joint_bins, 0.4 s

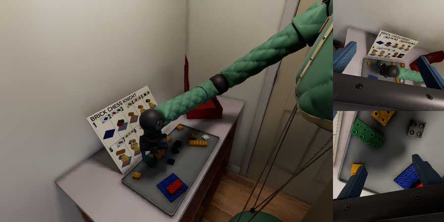R joints 48 2 -81 89 -136 98 -46, 595 257 906, 5 -7 -100, -80 -60 0, 82. L joints 6 66 32 123 -88 84 28, 608 542 1471, 65 -41 -64, -15 -89 42, 110. Torso joints 914. Camera 264 652 1437, 48 -72 -50, -85 -53 -4

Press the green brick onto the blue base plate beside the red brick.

122 129 145 119 130 125 217 190 128 128 128 128 128 128 128 255 127
